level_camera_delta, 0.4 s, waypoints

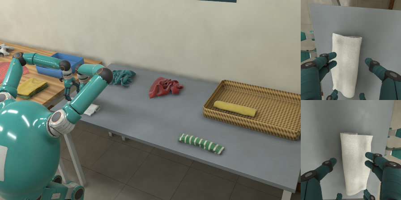R -513 1084 1645, -1 100 1, -50 0 -87, 69, tips 0 -44 146, 12 43 147, -12 43 147. L -627 1083 1711, 1 100 1, 50 -1 87, 69, tips 0 44 145, 12 -43 147, -12 -43 146. Base. Camera 1153, -5 56 82, 100 10 0

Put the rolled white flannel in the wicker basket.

R500532500498500501501t500501500i500499500m500500500 L500532500498500501501t500499500i500501500m500501500 B500500500
